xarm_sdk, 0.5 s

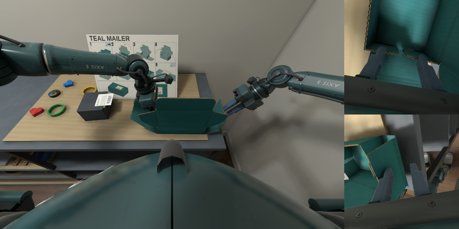R 457 -235 84, -1 57 -82, -1 -82 -57, 30. L 451 63 88, -4 -22 -97, -100 0 4, 56. Base. Head 0 52. Camera 104 0 510, 62 0 -79, 0 -100 0
right.set_servo_cartesian([457.0, -235.2, 84.1, -145.1, 1.0, -0.4])
right.set_gripper_position(230)
left.set_servo_cartesian([451.1, 62.7, 87.8, 177.5, -12.6, -89.4])
left.set_gripper_position(435)
base.move(0.0, 0.0, 0.0)
head.move(0.0, 51.9)

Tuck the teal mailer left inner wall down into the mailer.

right.set_servo_cartesian([457.7, -165.9, 79.3, -129.7, 0.5, -0.3])
right.set_gripper_position(508)
left.set_servo_cartesian([450.3, 63.7, 79.8, 176.4, -12.2, -89.1])
left.set_gripper_position(436)
